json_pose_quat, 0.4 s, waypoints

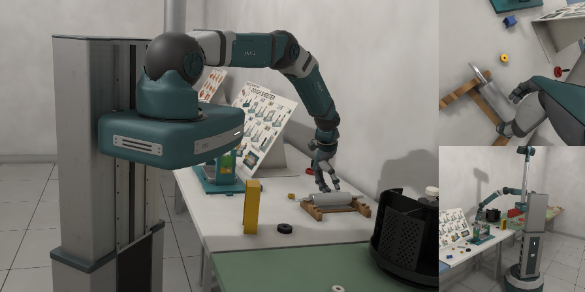R 264 638 919, 54 -14 -83, -60 62 -50, 55, tips 15 12 124, 21 81 125, 4 82 125. Base. Camera 519 -678 1389, -44 86 -26, 88 47 6
{"arm": {"position": [0.264, 0.638, 0.919], "rotation": [0.230, -0.394, 0.871, -0.184], "gripper": 0.055, "thumb": [0.015, 0.012, 0.124], "index": [0.021, 0.081, 0.125], "middle": [0.004, 0.082, 0.125]}, "base": [0.000, 0.000, 0.000]}

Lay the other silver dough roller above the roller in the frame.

{"arm": {"position": [0.264, 0.639, 0.888], "rotation": [0.229, -0.394, 0.871, -0.182], "gripper": 0.047, "thumb": [0.015, 0.015, 0.124], "index": [0.021, 0.078, 0.125], "middle": [0.004, 0.079, 0.125]}}
